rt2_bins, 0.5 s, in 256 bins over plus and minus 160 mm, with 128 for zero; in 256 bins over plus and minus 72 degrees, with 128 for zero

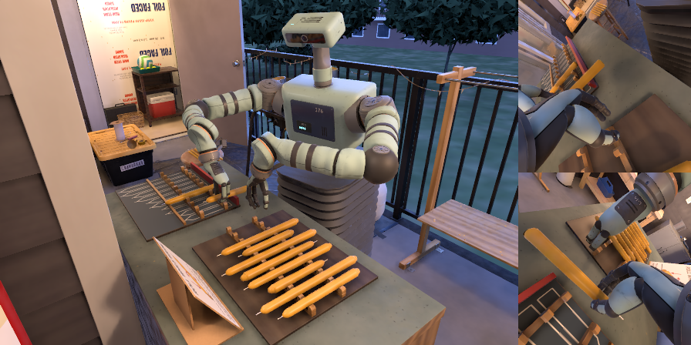R 522 -45 937, 3 -21 -98, 14 97 -21, 15, tips 13 24 104, 19 51 105, 4 52 105. L 456 70 921, 7 29 -96, 4 96 29, 27, tips 12 -19 104, 18 -59 105, 3 -59 105. Base. Camera 1080 711 1468, -63 -64 -44, -70 71 -4

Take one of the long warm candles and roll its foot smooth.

0 167 46 126 130 143 122 253 128 128 128 128 128 128 128 128 128 168 166 130 137 131 118 168 128 128 128 128 128 128 128 128 128 128 128 128
